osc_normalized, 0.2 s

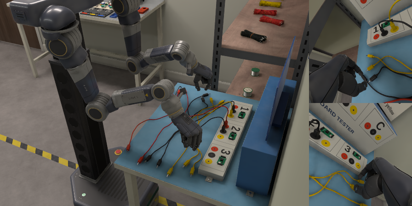R 550 -171 71, 1 -14 -99, 99 -11 3, 8, tips 15 30 125, 15 63 126, 6 43 74, -10 40 66, -21 39 59. L 459 211 69, -10 10 -99, -85 -53 3, 9, tips 15 -30 124, 15 -64 126, 6 -44 74, -10 -40 66, -21 -39 60. Base. Camera 850 -964 896, -39 70 -59, 89 45 -5

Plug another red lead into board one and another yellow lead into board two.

[-0.055, -0.123, -0.050, -0.213, 0.016, 0.035, 0.84, 0.000, 0.000, 0.000, 0.000, 0.000, 0.000, 0.000, 0.000, 0.000, 0.000, 0.000, 0.000, 0.000, 0.000, 0.000, -0.134, 0.034, -0.041, 0.189, 0.113, 0.025, 0.81, 0.000, 0.000, 0.000, 0.000, 0.000, 0.000, 0.000, 0.000, 0.000, 0.000, 0.000, 0.000, 0.000, 0.000, 0.000, 0.000, 0.000, 0.000]
